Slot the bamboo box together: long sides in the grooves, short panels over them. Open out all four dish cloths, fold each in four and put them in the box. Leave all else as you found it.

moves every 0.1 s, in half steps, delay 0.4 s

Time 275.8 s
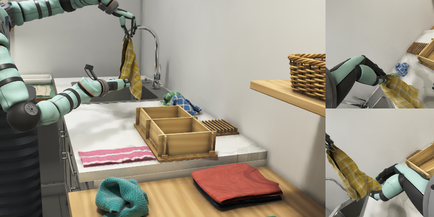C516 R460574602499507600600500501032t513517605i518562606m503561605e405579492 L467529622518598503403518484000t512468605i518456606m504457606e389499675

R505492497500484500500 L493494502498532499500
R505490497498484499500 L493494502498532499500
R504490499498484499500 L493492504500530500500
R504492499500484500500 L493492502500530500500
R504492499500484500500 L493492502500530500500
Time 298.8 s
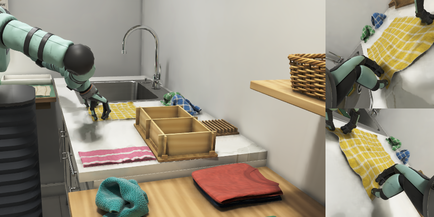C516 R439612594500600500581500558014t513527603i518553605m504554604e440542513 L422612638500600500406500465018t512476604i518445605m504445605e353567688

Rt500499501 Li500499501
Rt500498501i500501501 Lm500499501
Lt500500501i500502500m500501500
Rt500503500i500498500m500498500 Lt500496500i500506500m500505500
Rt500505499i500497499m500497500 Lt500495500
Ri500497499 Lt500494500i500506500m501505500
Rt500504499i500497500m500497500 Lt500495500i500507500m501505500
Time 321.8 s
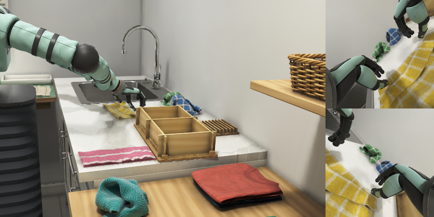C516 R475605614527595514585469543018t513525604i517554605m503556605e441542529 L456605646529595510410531469015t513475604i518447606m503447605e367561684

R476500491489496517500t500500501i501500500 L480500490495498517500t499500500i500498500m500499500
R481504494492496514500t500501500i500499500 L482502491494498515500
R488508497495498509500t501505498i500497499m500498499e502492509 L488508492
R495512496t500499500i500500501m500498500 L495514496499500504500
R496514499 L498514499
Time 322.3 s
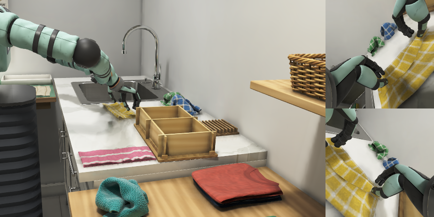C516 R468605612510599506587488549012t513528604i517551605m503554605e442537528 L450606643511599504407512466009t513472604i518451605m503450605e368560684

R498512499i500502501 L498512499
R498508499 L498510499e502498499
R499508498 L498506499
R499506498 L498504499
R498502499
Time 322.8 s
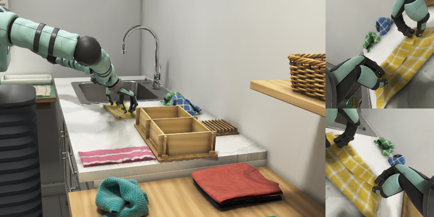C516 R466609611505600503586495550011t513528604i518551606m503552605e442538529 L448609642505600502406505466011t513472604i518449605m503448605e368561683

R498500499 L498500499
hold
hold
R498500499499500502500 L500498500499500502500
R498500499497500503500 L500500500499500504500t500501501
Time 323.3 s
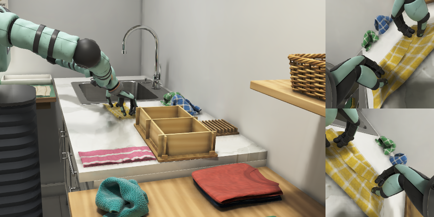C516 R466611611505600503586495550012t513527604i518552606m503551605e441539529 L448611642505600502406505466011t513473604i518448605m503448605e368561683

R498500499497500503500i500500499 L500500500499500504500m501500501
R498500499499500504500 L498500499499500504500
hold
Rm500501501
hold
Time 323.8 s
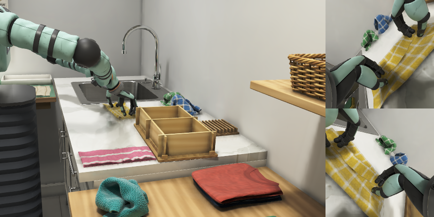C516 R466611611503600502586497550012t513527604i518552605m503551605e441538530 L448611642503600501406503466011t512473604i518449605m503449605e368561683

hold
R500500500t501493500i501507501m500508501 L500500500t500506500i500494500m499493500
R502500501t501485500i501514501m500516501 L502500501t500514500i500486500m499486500
R504500501t501478499i501522500m500521500 L502502501t501521499i500479500m499480500
R504500501t500473498i500526498m500526498 L504500501t501527498i500474498m500475498
R503500503t500473496i500526496m500528496 L504500501t501530497i500473497m500472497
R503500503t500477496i499515497m500523496 L504500501t500525496i500480497m500477496
R504498501t500486497i499500501m500505500 L504498501t500516496i500499500m500496500
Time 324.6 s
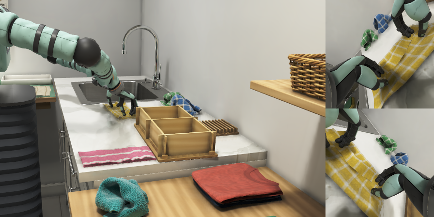C516 R467611612502600502586498550029t513519605i518560606m503560605e441538531 L448611642502600501406502466026t513479605i518440605m503441605e369561682

R502496501t499503502i499493503m500492503 L502496501500500500500t500505498i500508502m500507502
R501496502t499511503i500493502m500489503 L502496501t499491503i500509503m500510503
R503496503t499512503i500496501 L504498501t499487504
R504498501498500501500t500508501i500498500 L504498501t499488503m500503501
R504498501t500506501 L504496501i500501500
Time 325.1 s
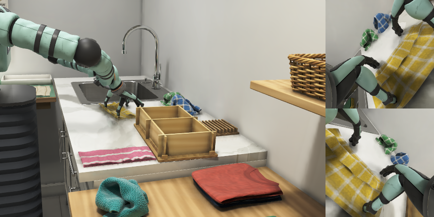C516 R468612612502600501586498550081t514487601i518585604m503588603e441538531 L450612643502600501406502466080t514514601i518414603m503413603e370560682

R503498503500500500500 L504498501t500494501i500502500m500502500
R505498504t500504501 L506498502t500491501i500505500m500503500
R504498501 L506498502500500500500t501489501i500506500m500504500
R504498501 L504500501t501492501
R503500503 L504500501t501496500m500503500
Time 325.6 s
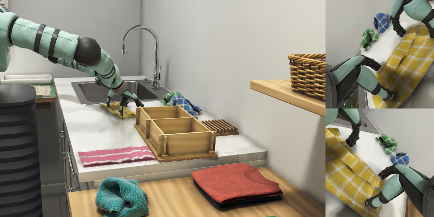C516 R469612613501600500586499550067t512500604i518579605m503579605e441538533 L451612643501600501406502466068t512502604i518421606m503421605e370560682

R503500503 L504500501
R504498501t501501500 L504500501t500499500
R506500502 L504500501m500502500
R503500503 L504500501
R502498501 L503500503t500499500m500501500
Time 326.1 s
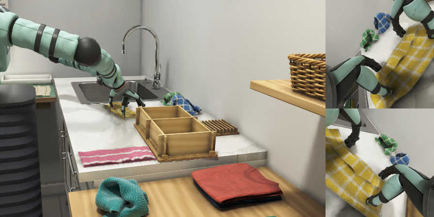C516 R471612614501600501586499550066t512501605i518579605m503579605e441538534 L453611644501600501406501466056t513495605i518427606m503426605e371559681

hold
Rt501501500 L500500500500500500500i500499500
Lt500499500
hold
hold
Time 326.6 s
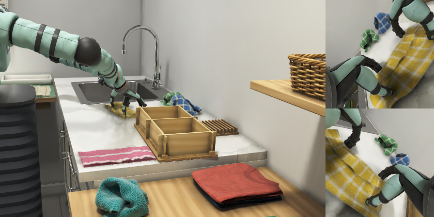C516 R472612615501600501586499550066t513500605i518579605m503579605e441538535 L454611644501600501406501466056t512497605i518427606m503428605e372559681

R498494499t500504500i500496500m500497500 L498494499t501497500i500501500
R498490499t500509500i500491500m500491500 L498490499t501492500i500504500m500502500
R498482499t500512500i500487500m500488500 L496482501t501490500i500506500m500503500
R493476496t499512500i500488500m500488500 L492476500t500490500i500506500m500504500
R484470489500502500500t500503500i500498500m500499500 L484470497t500491499i500507499m500505499
R476466482500504500500t500506500i500496500m500499500 L474466495500502500500t500492499i500507499m500506499
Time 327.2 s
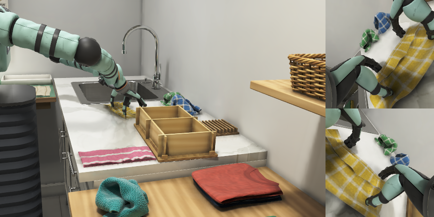C516 R472611615501600501586499550062t513502604i517576605m503577605e441538534 L454611644500600500406501466055t513495605i518427606m503428605e372559681

R471466477500506500500t500502500m500496500e508474481 L466466494t500493499i500507499m500506499
R472464475499508502500t500501500i500498500m500498500 L464464496500502500500t500501501i500501501m500503501
R469464476499506502500t500505499i500495499m500496499 L465464498499502502500t500500501i500500501m500499500
R478474483499504502500t499500500i501500500m500500501 L476474497499502502500t500504501i500498501m500501501e495484515
R492488491t500504500i500498500m500499500 L488488499i500499500
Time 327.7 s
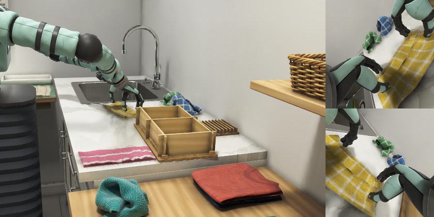C516 R469604612501600501587499548039t513514605i517565605m503567605e443533530 L450604644501600500406501466033t513482604i518438605m503435604e370557685

Rt500499500i500502500m500499500
R498498499t500499500i500501500
Rm500499500
hold
R496498499500498500500t500501500 L494500498500498500500t500496499i500502499m500501499
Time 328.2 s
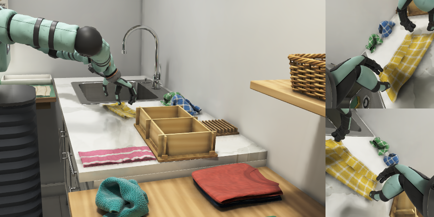C516 R464599608500600501589500545033t513518604i518561605m504564605e444529526 L444598644500600500405500468033t513484605i518437606m503437605e367554688

R493504496501494498500t500505500i500498500m500499500 L487504500501492498500t500492498i500505499m500503499
R491512495501488496500t500501500i500499500 L479512502501488496500t500497500i500501500m500501500
R487518494501482496500t500502500 L472520504501482496500t500496500i500502500m500501500
R487522494501482496500t501505499i500497500m500498500 L471524506501480496500t500503501i500499501
R491526495502488499500t500501500i500500501m500500501 L478526504502486499500
